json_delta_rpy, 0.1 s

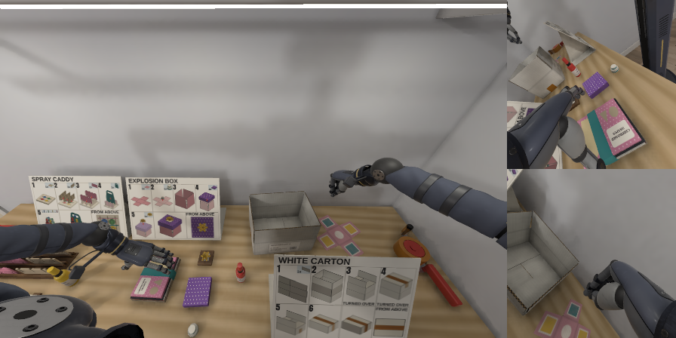R 652 -159 1079, 0 0 -100, 81 59 0, 0, tips 12 51 121, 21 47 124, 4 54 125, -13 51 121, -27 53 109. L 267 461 892, -7 -2 -100, -21 98 0, 96, tips 15 37 106, 21 -129 107, 4 -131 108, -12 -131 104, -31 -125 83. Base. Camera 132 23 1569, 75 21 -63, 27 -96 0

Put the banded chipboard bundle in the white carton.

{"left": {"position": {"x": 0.1, "y": -0.8, "z": -11.9}, "rotation": {"roll": 0.0, "pitch": 0.0, "yaw": 0.2}, "grip": 0.99}}
